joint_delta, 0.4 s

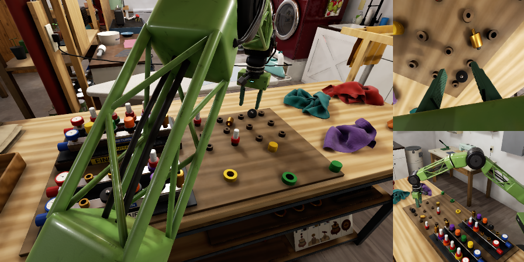R joints 5 48 67 0 65 4, 1036 -89 958, 0 0 -100, 16 99 0, 54. Torso joints 552. Base. Camera 272 -137 1367, 76 27 -59, 33 -94 0

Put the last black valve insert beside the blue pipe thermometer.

R506570371500556403500
